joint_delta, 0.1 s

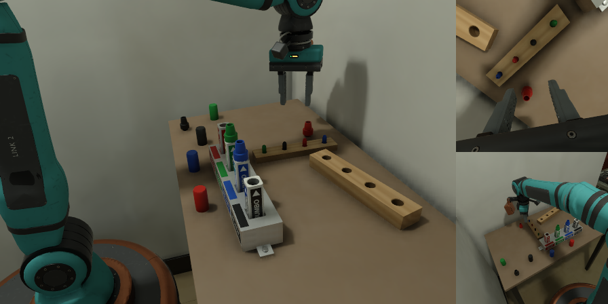R joints 5 2 104 0 74 -52, 667 -53 121, 0 0 -100, -74 67 0, 46. Camera 266 -667 402, 29 82 -49, 92 -38 -9

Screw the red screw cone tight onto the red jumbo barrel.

R481547480502472472500
